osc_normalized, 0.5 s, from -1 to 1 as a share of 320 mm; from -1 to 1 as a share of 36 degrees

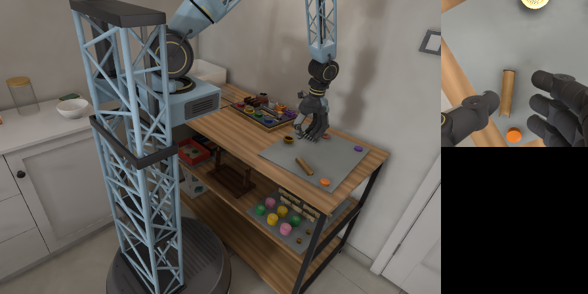R 550 -264 930, 2 0 -100, 92 -40 1, 35, tips 0 -30 176, 30 28 178, 0 28 178, -30 28 178. Base. Camera -413 -721 1499, 59 59 -55, 73 -68 5

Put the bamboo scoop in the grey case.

[-0.083, -0.115, -0.241, -0.005, -0.001, -0.091, 0.53, 0.000, 0.000, 0.000, 0.000, 0.000, 0.000, 0.000, 0.000, 0.000, 0.000, 0.000, 0.000, 0.000, 0.000, 0.000]
